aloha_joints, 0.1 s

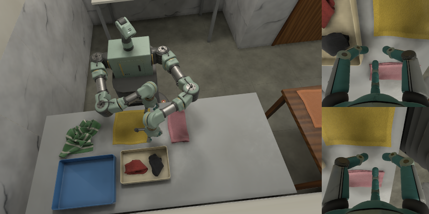R joints 89 -5 -77 103 -138 136 88, 351 94 913, 0 -8 -100, -85 52 -4, 39, tips 0 -28 147, 24 14 147, -24 14 146. L joints 97 25 -90 87 -117 108 -122, 542 98 911, 0 -8 -100, -86 -51 4, 39, tips 0 28 147, 24 -14 146, -24 -14 147. Torso joints 264. Base. Camera 953 177 2029, -48 -1 -88, 9 99 -5
[1.694, 0.441, -1.573, 1.522, -2.035, 1.890, -2.122, 0.28, 0.000, 0.028, 0.147, 0.024, -0.014, 0.146, -0.024, -0.014, 0.147, 1.555, -0.087, -1.351, 1.796, -2.411, 2.381, 1.544, 0.28, 0.000, -0.028, 0.147, 0.024, 0.014, 0.147, -0.024, 0.014, 0.146, 0.264, 0.000, 0.000, 0.000]

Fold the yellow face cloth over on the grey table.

[1.665, 0.339, -1.565, 1.485, -2.076, 1.893, -1.945, 0.31, 0.000, 0.030, 0.147, 0.026, -0.015, 0.146, -0.026, -0.015, 0.147, 1.515, 0.013, -1.347, 1.974, -2.384, 2.349, 1.782, 0.31, 0.000, -0.030, 0.146, 0.026, 0.015, 0.147, -0.026, 0.015, 0.146, 0.266, 0.000, 0.000, 0.000]
